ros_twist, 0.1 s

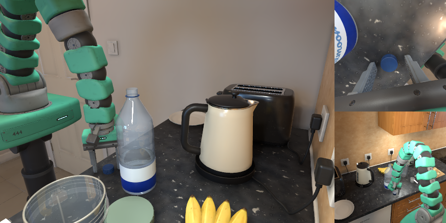R 458 -1 18, -1 0 -100, -70 -71 1, 59. Camera 906 -371 385, -49 80 -33, 86 52 -2

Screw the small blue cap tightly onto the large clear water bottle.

twist: {linear: {x: 0.000, y: 0.000, z: 0.000}, angular: {x: 0.00, y: 0.00, z: 0.00}}
gripper: {position: 0.019}
